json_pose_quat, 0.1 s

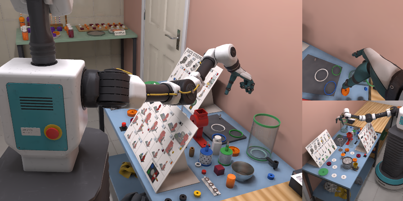R 495 -720 249, 0 0 -100, 25 -97 0, 96, tips 15 -12 123, 23 103 125, 6 106 126, -10 41 66, -21 39 60. Base. Camera -760 -273 822, 89 -3 -45, -2 -100 4
{"arm": {"position": [0.495, -0.720, 0.249], "rotation": [0.001, -0.992, -0.128, -0.001], "gripper": 0.096, "thumb": [0.015, -0.012, 0.123], "index": [0.023, 0.103, 0.125], "middle": [0.006, 0.106, 0.126], "ring": [-0.010, 0.041, 0.066], "little": [-0.021, 0.039, 0.060]}, "base": [0.000, 0.000, 0.000]}

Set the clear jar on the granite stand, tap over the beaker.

{"arm": {"position": [0.494, -0.719, 0.250], "index": [0.023, 0.105, 0.124]}, "base": [-0.006, -0.010, 0.009]}
